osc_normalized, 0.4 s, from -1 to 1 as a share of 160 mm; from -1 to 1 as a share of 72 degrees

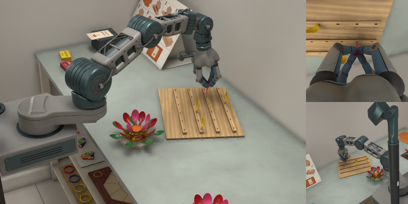R 771 57 86, 16 -7 -98, 92 36 13, 9, tips 0 -14 156, 14 0 156, 0 14 156, -15 0 156. Base. Camera -285 -1374 1085, 42 74 -53, 88 -48 1

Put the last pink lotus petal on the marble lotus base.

[-0.138, -0.019, 0.369, -0.019, 0.004, 0.084, 1.00, 0.000, 0.006, -0.003, -0.008, 0.000, -0.003, 0.000, 0.000, 0.000, 0.006, 0.000, 0.000, 0.000, 0.000, 0.000]
